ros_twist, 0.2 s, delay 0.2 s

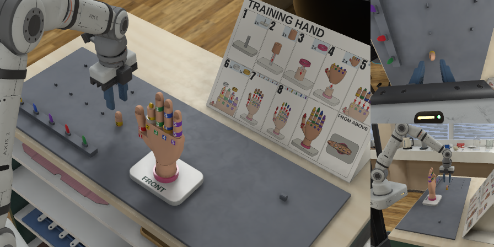R 519 278 970, 0 0 -100, 98 22 0, 33. Camera -10 -684 1906, 44 58 -68, 79 -61 0

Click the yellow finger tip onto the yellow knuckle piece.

twist: {linear: {x: 0.000, y: 0.000, z: -0.128}, angular: {x: 0.00, y: 0.00, z: 0.00}}
gripper: {position: 0.033}
